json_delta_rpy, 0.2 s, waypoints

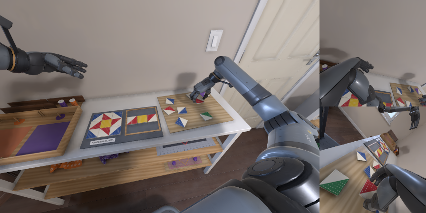R 541 -472 83, 15 -8 -98, 16 99 -6, 49, tips 16 12 123, 26 78 125, 6 76 124, -13 42 58. L 607 78 338, -7 -81 -58, -99 -3 17, 96, tips 17 13 122, 29 -106 124, 6 -107 125, -18 -107 121. Camera 126 -32 530, 68 -29 -68, -39 -92 0

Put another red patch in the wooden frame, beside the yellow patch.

{"right": {"position": {"x": 14.3, "y": 44.5, "z": 7.3}, "rotation": {"roll": -1.4, "pitch": -7.8, "yaw": -0.2}, "grip": 0.35, "thumb": {"thumb_x": 0.2, "thumb_y": 5.1, "thumb_z": 0.0}, "index": {"index_x": 0.3, "index_y": -0.2, "index_z": 0.0}, "middle": {"middle_x": 0.0, "middle_y": -4.5, "middle_z": -1.0}, "ring": {"ring_x": 0.2, "ring_y": -0.7, "ring_z": -0.1}}, "left": {"position": {"x": 0.5, "y": -0.2, "z": -0.4}, "rotation": {"roll": 0.0, "pitch": 0.0, "yaw": 0.1}}}
